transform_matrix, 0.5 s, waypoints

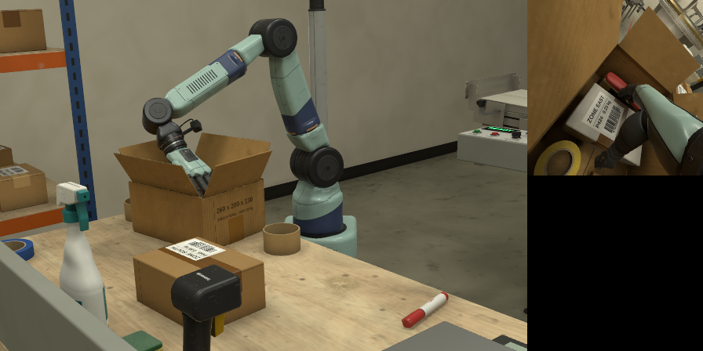R 358 -261 68, 0 0 -100, 55 84 0, 96, tips 15 -19 119, 21 113 120, 4 113 122, -13 114 118, -27 108 100. Camera 1915 128 540, -96 -14 -25, -14 99 -4
matrix: -0.837 0.547 -0.001 0.358 0.547 0.837 0.001 -0.261 0.002 0.000 -1.000 0.068; gripper: 0.096; thumb: 0.015 -0.019 0.119; index: 0.021 0.113 0.120; middle: 0.004 0.113 0.122; ring: -0.013 0.114 0.118; little: -0.027 0.108 0.100

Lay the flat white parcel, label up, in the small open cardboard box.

matrix: -0.832 0.555 0.000 0.358 0.555 0.832 0.001 -0.262 0.001 0.000 -1.000 0.179; thumb: 0.015 -0.027 0.115; index: 0.021 0.119 0.115; middle: 0.004 0.120 0.117; ring: -0.013 0.121 0.113; little: -0.028 0.117 0.092
